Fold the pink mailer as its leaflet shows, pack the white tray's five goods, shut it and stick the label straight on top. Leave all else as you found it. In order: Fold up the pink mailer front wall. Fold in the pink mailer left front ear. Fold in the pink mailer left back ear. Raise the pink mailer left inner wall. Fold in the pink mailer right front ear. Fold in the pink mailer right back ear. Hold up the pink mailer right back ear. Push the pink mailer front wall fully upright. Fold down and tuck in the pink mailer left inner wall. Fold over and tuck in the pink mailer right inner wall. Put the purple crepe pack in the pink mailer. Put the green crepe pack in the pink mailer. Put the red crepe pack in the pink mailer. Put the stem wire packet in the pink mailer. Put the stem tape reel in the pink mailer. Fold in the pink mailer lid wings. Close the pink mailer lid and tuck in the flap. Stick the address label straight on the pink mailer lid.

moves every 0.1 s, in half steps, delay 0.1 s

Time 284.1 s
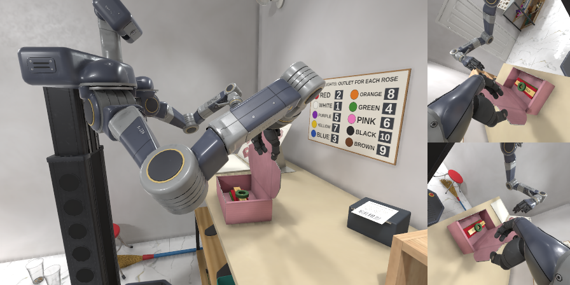C512 R538539399520593530450484585026t515528623i523569625m506569624r490540565l478539559e485532334 L529540481527593476529516594032t515477624i524429625m506429625r490459566l479461559e466534544

R528516521492460497500i501505501m500505502l500500501e553454546 L531514491508540497500
R517510512494472497500e537452528 L519510490506528499500
R506502505496486498500e519470514 L507504495504514498500
hold
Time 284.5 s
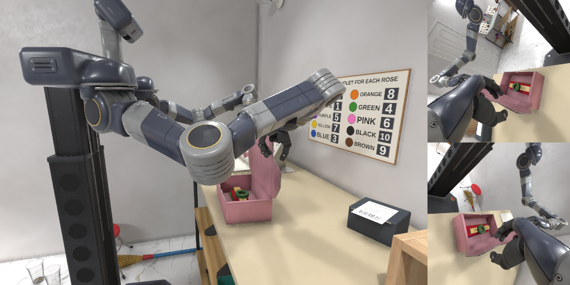C512 R545543405514594531426488566032t515524624i524571625m506571625r490540566l478539559e496523344 L536543480520594472557512581033t515477624i524429625m506429625r490459566l478461559e478527536

R496498500500500500500
R498500500 L498498502500500500500
hold
hold
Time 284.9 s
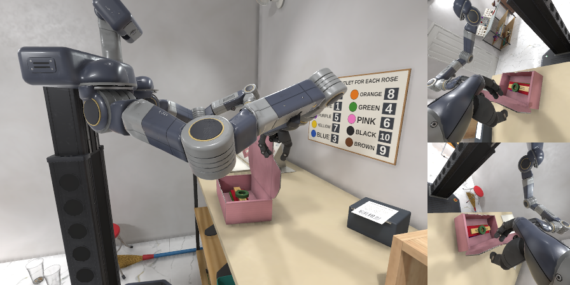C512 R545543405513594531425489565033t515523624i524571625m506571625r490540566l478539559e497522344 L536543480520594472558511580033t515477624i524429625m506429625r490459566l478461559e479526535

hold
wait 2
L496500498
hold
hold
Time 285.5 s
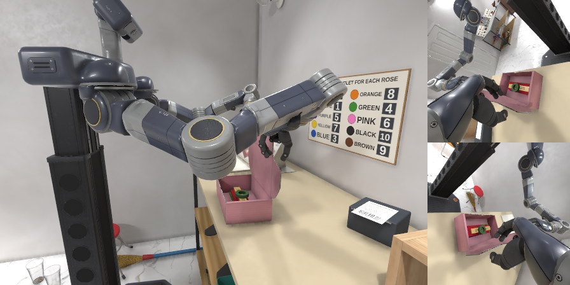C512 R545543405513594531425489565033t515523624i524571625m506571625r490540566l478539559e497522344 L536543480520594472558511580033t515477624i524429625m506429625r490459566l478461559e479526535

L498498500
hold
R498508500 L498508500
R496524498 L498524500
R496540498 L498538500e494514501
R498548500 L498548500
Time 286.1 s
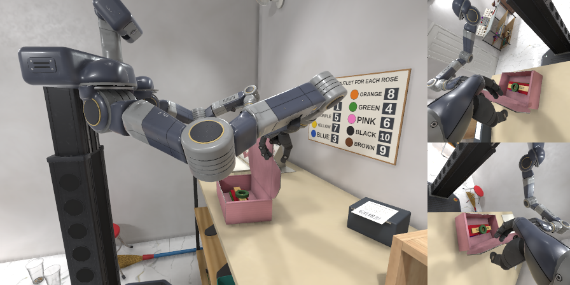C512 R545546405513594531425489565033t515523624i524571625m506571625r490540566l478539559e496523344 L536546480520594472558511580033t515477624i524429625m506429625r490459566l478461559e478528535

R498546500 L498546500
R496538500 L498540500
R496526500e498506500 L496526502
hold
